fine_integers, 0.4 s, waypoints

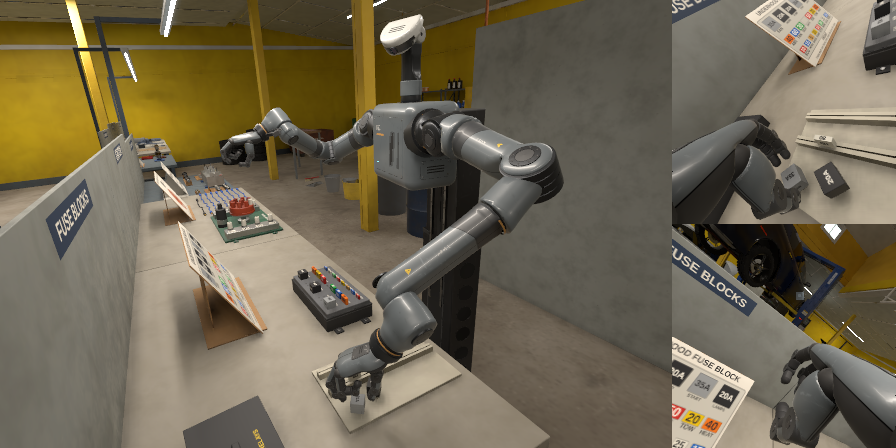R 602 -247 434, 40 1 -92, 92 0 40, 13, tips 17 26 108, 26 67 109, 6 44 75, -13 41 67. L 425 495 60, 1 0 -100, -89 46 -1, 40, tips 16 -18 123, 26 -75 124, 6 -75 124, -13 -40 66. Base. Camera 586 1027 626, -24 -91 -33, -96 28 -6
60241,-24680,43363,20015,19994,4284,1309,1708,2582,10767,2581,6725,10918,560,4358,7480,-1312,4050,6699,42464,49452,6043,-16338,26800,-78,4048,1625,-1815,12289,2612,-7517,12433,560,-7509,12437,-1311,-4025,6635,0,0,0

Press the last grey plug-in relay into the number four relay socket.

60227,-24632,43396,20014,19995,4278,1330,1700,2576,10767,2610,6677,10918,560,4359,7491,-1308,4051,6688,42481,49512,4529,-16433,26739,-98,4021,1634,-1818,12290,2639,-7570,12430,560,-7583,12419,-1323,-4008,6618,0,9,1
